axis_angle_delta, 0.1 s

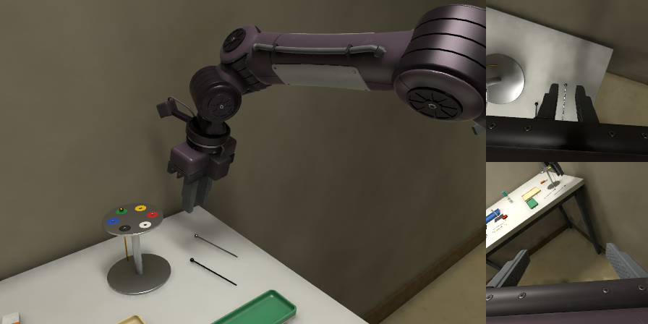R 417 -74 145, 22 89 -40, 88 -35 -32, 110. L 609 529 76, 25 8 -97, 31 -95 0, 24. Camera 0 838 460, 75 -51 -42, -56 -83 0

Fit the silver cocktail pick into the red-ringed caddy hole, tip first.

right position: 0.0 0.1 -2.0
left position: 0.0 0.0 -1.9
